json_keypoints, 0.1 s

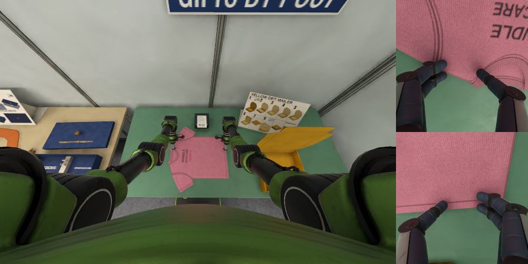R 501 -206 22, 0 0 -100, 100 -1 0, 50, tips 0 -34 146, 12 33 146, -12 33 146. L 506 181 23, 0 0 -100, -100 1 0, 50, tips 0 34 146, 12 -34 146, -12 -34 146. Base. Head 0 62. Camera 100 0 993, 47 0 -88, 0 -100 0
{"right": {"points": [501.1, -205.4, 142.3, 465.9, -205.4, 22.4, 535.4, -206.0, 22.1], "thumb": [0.0, -33.8, 145.5], "index": [11.5, 32.8, 146.3], "middle": [-11.5, 32.8, 146.3]}, "left": {"points": [506.6, 181.0, 143.2, 471.2, 181.6, 23.2, 541.6, 180.9, 23.1], "thumb": [0.0, 34.0, 145.6], "index": [11.5, -33.6, 146.4], "middle": [-11.5, -33.6, 146.4]}, "base": [0.0, 0.0, 0.000], "head": [-0.001, 1.081]}

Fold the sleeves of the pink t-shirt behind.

{"right": {"points": [501.3, -204.7, 138.3, 465.9, -204.6, 18.4, 536.0, -205.2, 18.2], "thumb": [0.0, -33.5, 145.5], "index": [11.5, 33.2, 146.3], "middle": [-11.5, 33.2, 146.3]}, "left": {"points": [506.7, 180.3, 139.0, 471.3, 180.8, 19.0, 541.9, 180.1, 18.9], "thumb": [0.0, 34.2, 145.7], "index": [11.5, -33.7, 146.3], "middle": [-11.5, -33.7, 146.3]}}
